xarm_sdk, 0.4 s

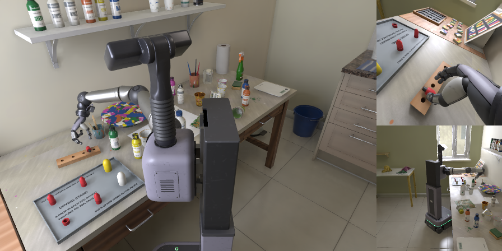R 500 -354 88, -37 22 -90, 78 60 -18, 34, tips 13 16 104, 20 63 105, 5 63 105, -8 34 55. Base. Camera -37 577 784, 3 -83 -55, -100 -2 -2
arm.set_servo_cartesian([500.1, -354.1, 87.7, -168.9, -23.5, 123.0])
arm.set_gripper_position(363)
arm.move_thumb(12.7, 15.9, 104.0)
arm.move_index(19.6, 62.9, 105.5)
arm.move_middle(5.0, 62.8, 105.3)
arm.move_ring(-8.2, 33.8, 55.3)
base.move(0.0, 0.0, 0.0)

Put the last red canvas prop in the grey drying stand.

arm.set_servo_cartesian([499.4, -355.9, 86.1, -168.8, -23.6, 123.5])
arm.set_gripper_position(394)
arm.move_thumb(12.7, 11.9, 105.0)
arm.move_index(19.1, 68.0, 106.0)
arm.move_middle(5.0, 58.8, 103.3)
arm.move_ring(-8.3, 33.8, 55.4)
base.move(-0.1, -0.1, 0.0)
